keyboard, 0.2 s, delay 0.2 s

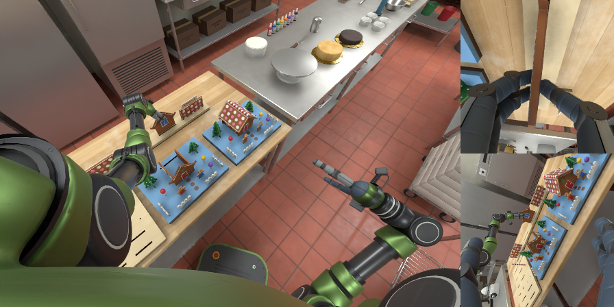R 285 526 252, -57 36 74, 60 80 7, 126, tips 0 -75 146, 12 74 147, -12 74 147. L -371 798 703, 34 91 23, -68 7 73, 1, tips 0 9 145, 12 -9 146, -12 -9 147. Base. Camera 1773, 0 86 51, 100 0 0

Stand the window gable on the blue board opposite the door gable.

L> a12 r19 s14 q5 x1
